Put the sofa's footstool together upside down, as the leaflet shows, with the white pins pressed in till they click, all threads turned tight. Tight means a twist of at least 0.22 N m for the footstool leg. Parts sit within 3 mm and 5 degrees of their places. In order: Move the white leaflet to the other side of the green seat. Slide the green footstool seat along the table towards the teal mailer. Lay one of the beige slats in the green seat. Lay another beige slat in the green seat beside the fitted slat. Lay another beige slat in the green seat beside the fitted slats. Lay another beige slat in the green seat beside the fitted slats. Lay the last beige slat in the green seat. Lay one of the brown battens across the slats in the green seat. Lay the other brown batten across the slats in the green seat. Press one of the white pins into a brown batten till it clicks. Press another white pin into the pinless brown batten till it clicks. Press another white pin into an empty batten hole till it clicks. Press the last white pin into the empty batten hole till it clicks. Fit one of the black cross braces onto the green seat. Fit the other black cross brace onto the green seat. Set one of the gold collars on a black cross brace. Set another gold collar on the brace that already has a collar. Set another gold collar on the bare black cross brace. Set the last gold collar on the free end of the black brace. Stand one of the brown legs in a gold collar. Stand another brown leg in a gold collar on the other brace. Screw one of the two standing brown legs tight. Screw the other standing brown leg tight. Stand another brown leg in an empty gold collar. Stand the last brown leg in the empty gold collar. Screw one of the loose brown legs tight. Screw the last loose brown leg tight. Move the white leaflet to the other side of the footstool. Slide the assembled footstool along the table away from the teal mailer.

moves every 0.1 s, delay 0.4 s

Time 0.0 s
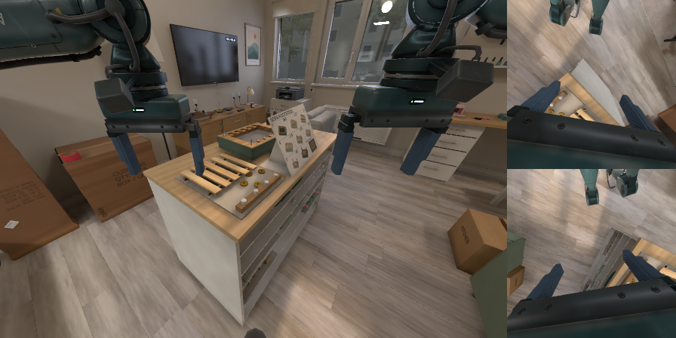C531 R554539312500600500400500501110e612496265 L463542317500600500400500500110e400501278

hold
R500498500 L500498500
R500492500e500492500 L500492500e500492500
R500484500e500483500 L500483500e500483500
R500477500e500478500 L500477500e500477500
R500473500e499477500 L500473500e501477500
R500475500e499478500 L500475500e501478500
R500477500e500479500 L500478500e500479500
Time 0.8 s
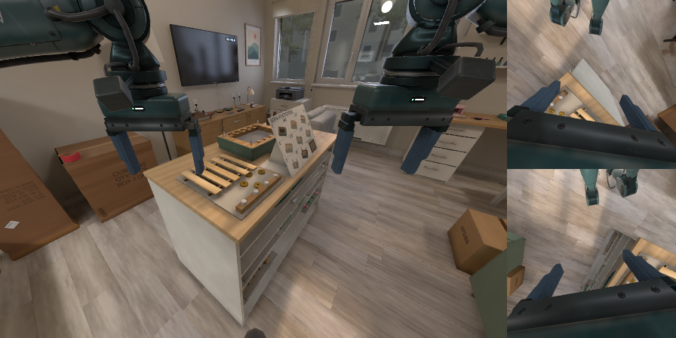C531 R554538311500600500400500501110e612497265 L463542317500600500400500500110e400502278

R500479500e500479500 L500480500e500479500
R500480500e500479500 L500480500e500479500
R500481500e500479500 L500480500e500479500
R500481500e501479500 L500481500e500479500
